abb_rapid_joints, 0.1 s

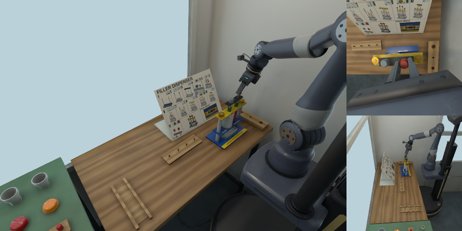R joints 22 2 110 13 55 -43, 390 -91 281, 29 8 -95, 24 -97 -1, 23. Torso joints 527. Base. Camera -45 682 778, 62 -49 -62, -64 -77 -3
MoveAbsJ [22.4,2.4,109.5,13.2,54.6,-42.5], vmax, fine, tool0;
g_MoveTo 22.8;
Set_torso [526.6];
Set_base [0.0,0.0,0.0];

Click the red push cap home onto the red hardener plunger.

MoveAbsJ [22.3,2.7,109.5,13.1,54.3,-42.4], vmax, fine, tool0;
g_MoveTo 18.4;
Set_base [0.0,0.2,0.0];
